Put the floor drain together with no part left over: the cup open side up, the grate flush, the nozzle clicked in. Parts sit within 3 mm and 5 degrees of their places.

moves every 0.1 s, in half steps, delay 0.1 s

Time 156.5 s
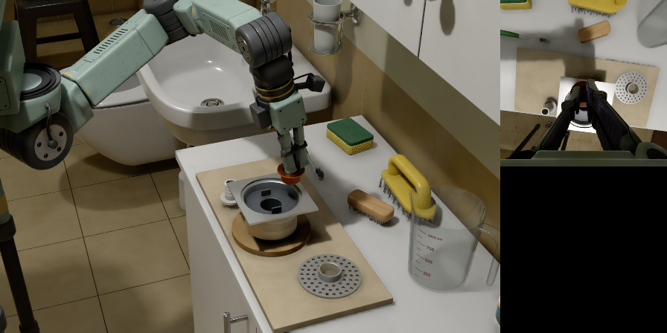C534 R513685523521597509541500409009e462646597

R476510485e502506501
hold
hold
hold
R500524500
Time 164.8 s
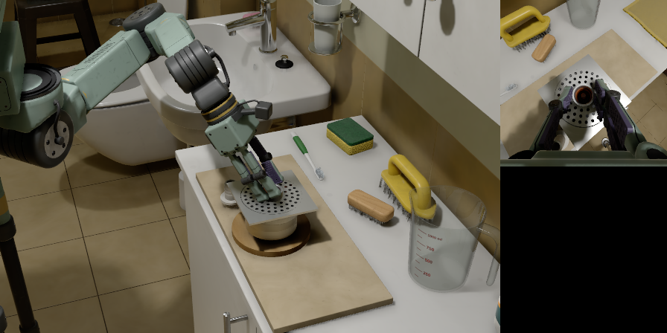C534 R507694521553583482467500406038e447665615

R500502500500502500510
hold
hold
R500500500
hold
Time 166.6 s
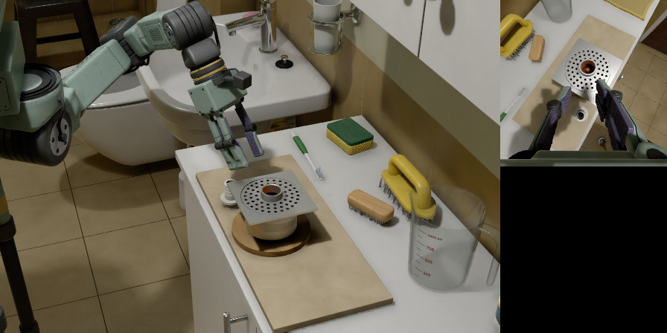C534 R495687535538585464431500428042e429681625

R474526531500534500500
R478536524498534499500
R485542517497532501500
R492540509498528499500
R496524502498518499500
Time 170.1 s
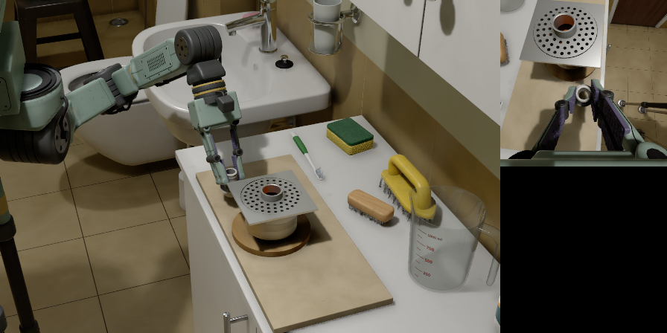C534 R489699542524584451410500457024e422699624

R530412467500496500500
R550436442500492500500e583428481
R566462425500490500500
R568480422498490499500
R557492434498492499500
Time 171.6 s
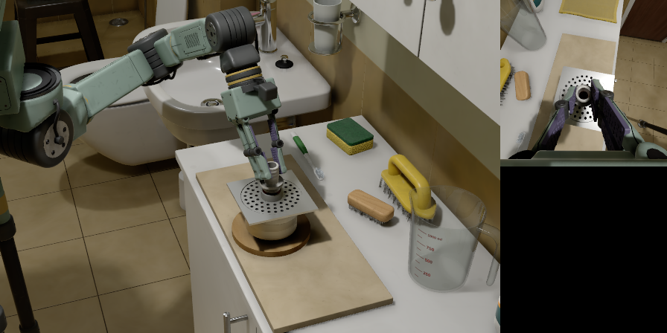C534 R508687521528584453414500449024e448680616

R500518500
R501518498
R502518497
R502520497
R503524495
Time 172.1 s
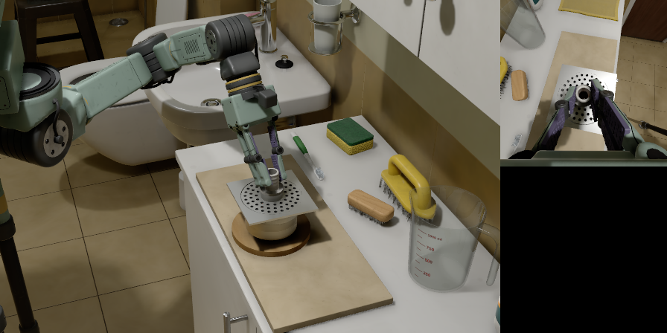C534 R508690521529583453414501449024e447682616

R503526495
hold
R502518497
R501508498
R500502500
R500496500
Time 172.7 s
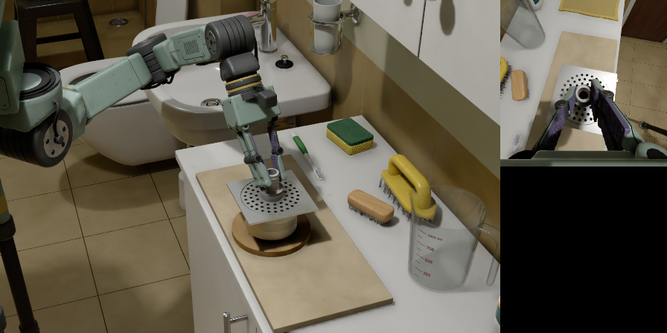C534 R508690521528583453414500449024e447682616

R500494500
hold
hold
hold
R500502500
R500506500500500500512
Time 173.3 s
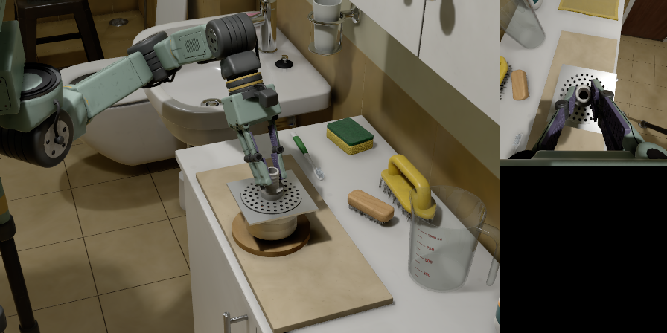C534 R508689521528584453414500449024e447681616

hold
hold
hold
R500496500500500500534
R500476500
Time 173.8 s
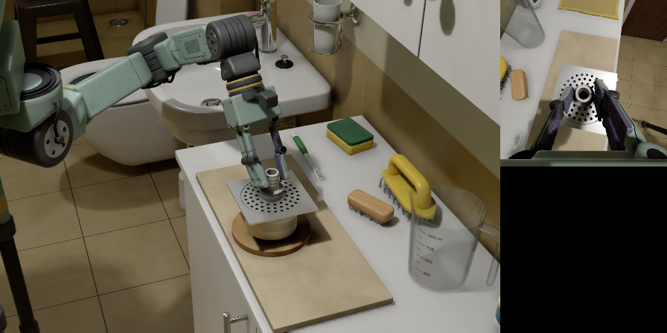C534 R508690521528584453414500449036e447681616

R497452501
R490428501
R480414502
R456422506
R437440510e480474509
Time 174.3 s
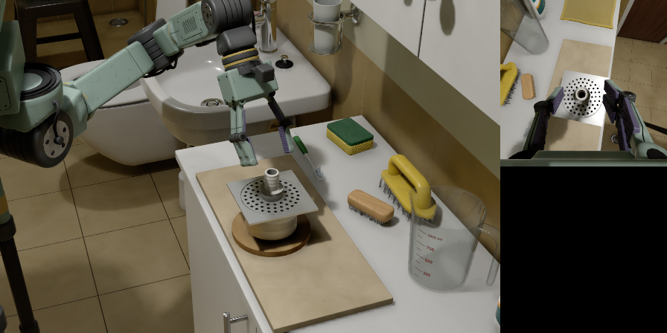C534 R504673521528584453414500449070e447669616

R441462511
R455476507
R477490502
R493496500
R500500500
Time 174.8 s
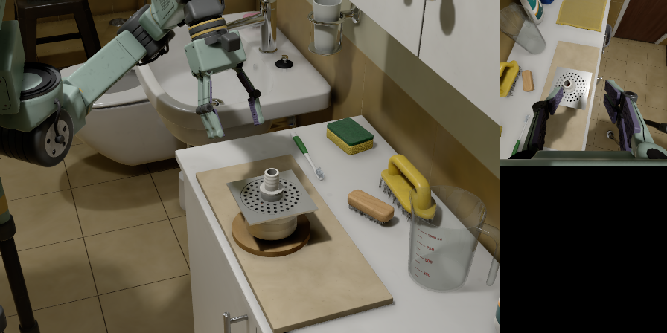C534 R493665523528584453414501449070e444667617

hold
hold
hold
hold
hold
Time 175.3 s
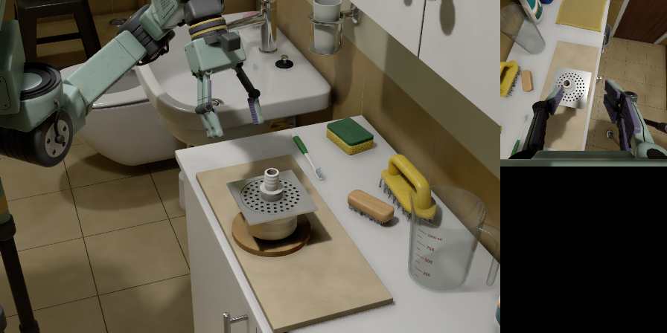C534 R493665523528584453414500449070e444667617

hold
hold
hold
hold
hold
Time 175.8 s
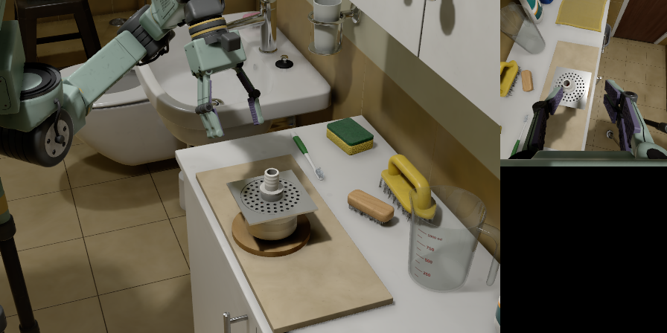C534 R493665523528584453414500449070e444667617

done
